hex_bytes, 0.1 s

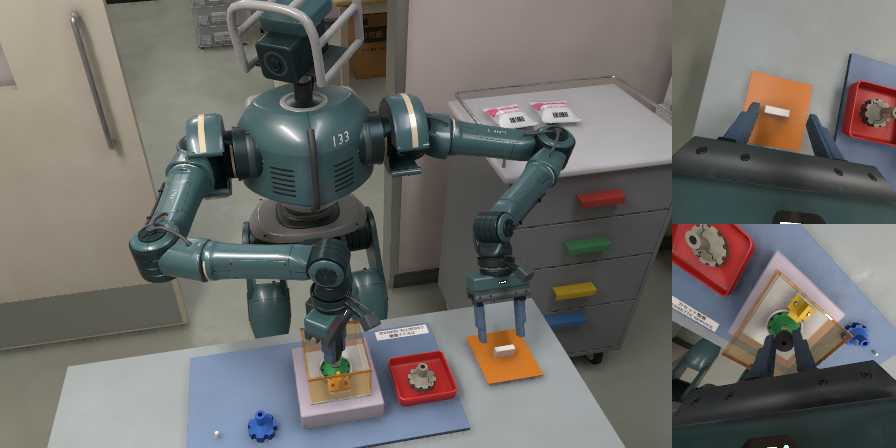R -30 813 707, 1 100 0, -49 1 -87, 24. L 292 863 786, 8 87 -49, -98 -1 -17, 66. Base. Camera 927, -2 60 80, 100 3 0

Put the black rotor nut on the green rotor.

800800800800800800FFE80080080080080080065D800800800
